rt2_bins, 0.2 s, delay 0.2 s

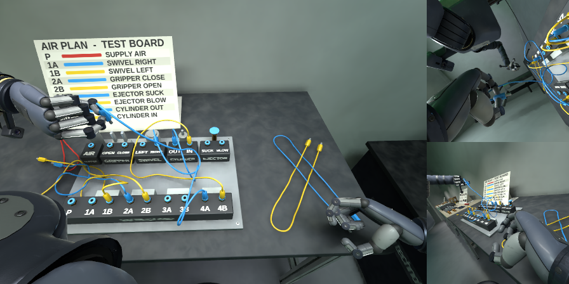R 341 -118 103, -58 65 -48, 62 74 26, 13, tips 17 27 107, 18 67 107, 6 43 75, -10 40 66, -21 39 59. L 301 347 264, 78 -58 -23, 60 80 2, 1, tips 17 -34 107, 19 -56 109, 7 -45 63, -10 -43 56, -22 -41 51. Base. Head 26 49. Camera 120 35 526, 59 29 -75, 44 -90 0

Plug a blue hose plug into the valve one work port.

0 128 128 128 128 128 128 221 128 128 128 128 128 128 128 128 128 128 128 128 128 128 128 101 138 96 135 138 134 255 128 128 128 128 128 128 128 128 128 128 128 128 128 128 128 128 128 128 128 128
